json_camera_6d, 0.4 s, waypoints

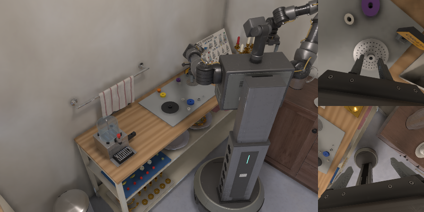R 710 -354 1742, 4 75 66, 100 -5 0, 110. L 286 -227 2212, 3 75 66, 46 -60 65, 40. Base. Camera 2094, -4 -75 -66
{"right": {"position": [0.710, -0.354, 1.742], "rotation": [-0.037, -0.662, 0.749, 0.999, -0.052, 0.003], "gripper": 0.110}, "left": {"position": [0.286, -0.227, 2.212], "rotation": [-0.885, -0.286, 0.367, 0.464, -0.598, 0.653], "gripper": 0.040}, "base": [0.000, 0.000, 0.000]}

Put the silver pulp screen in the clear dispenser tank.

{"right": {"position": [0.710, -0.354, 1.742], "rotation": [-0.037, -0.662, 0.749, 0.999, -0.052, 0.003], "gripper": 0.110}, "left": {"position": [0.287, -0.218, 2.221], "rotation": [-0.885, -0.286, 0.367, 0.464, -0.598, 0.653], "gripper": 0.040}, "base": [0.000, 0.000, 0.000]}
